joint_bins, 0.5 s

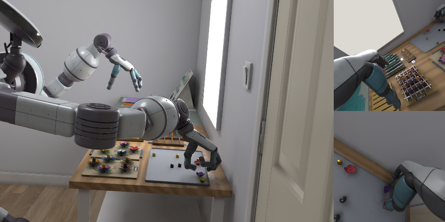R joints 122 26 -91 91 51 -73 71, 876 20 26, 0 0 -100, 100 1 0, 21, tips 24 29 133, 25 87 135, 8 54 93. L joints 23 67 58 117 79 -101 7, 501 623 242, 0 0 -100, -100 0 0, 119, tips 21 14 152, 30 -130 154, 6 -130 154. Torso joints 275. Camera 742 -1548 538, -1 98 -18, 100 2 7

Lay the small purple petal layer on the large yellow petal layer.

124 128 127 128 124 129 131 45 128 128 128 128 128 128 128 128 128 128 128 128 128 128 128 128 255 128 128 128 128 128 128 128 128 128 128
